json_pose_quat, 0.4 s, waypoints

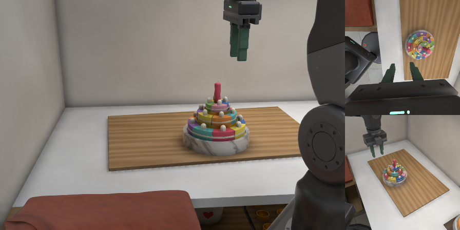R 375 -231 282, 0 0 -100, 73 -68 0, 40. Base. Camera -46 599 462, 56 -76 -34, -80 -59 0
{"arm": {"position": [0.375, -0.231, 0.282], "rotation": [0.000, -0.917, -0.400, 0.000], "gripper": 0.040}, "base": [0.000, 0.000, 0.000]}

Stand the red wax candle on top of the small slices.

{"done": true}
